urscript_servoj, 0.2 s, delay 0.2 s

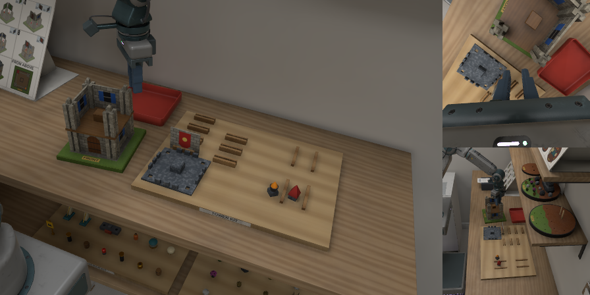R joints -36 28 -50 102 24 61 20, 544 -11 194, 0 0 -100, 68 74 0, 18. Torso joints 532. Camera -165 -442 685, 75 22 -63, 35 -93 9
servoj([-0.6328, 0.4905, -0.8678, 1.7837, 0.4274, 1.0654, 0.3553])
rq_move(213)
set_torso([0.532])

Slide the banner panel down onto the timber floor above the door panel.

servoj([-0.5548, 0.5655, -0.9190, 1.7335, 0.4952, 1.0928, 0.5401])
